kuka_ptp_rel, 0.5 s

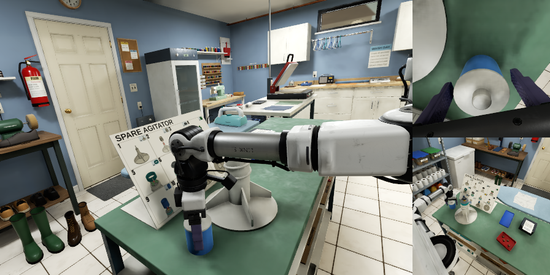R joints -102 89 94 81 90 86 145, 523 522 47, 0 0 -100, -83 55 0, 88. Torso joints 684. Base. Camera 155 719 403, 80 -53 -29, -57 -81 -9

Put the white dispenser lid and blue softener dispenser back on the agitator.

PTP_REL {A1 0.10, A2 -0.52, A3 0.52, A4 -0.15, A5 0.43, A6 -0.55, A7 0.02}
GRIP(59.6)
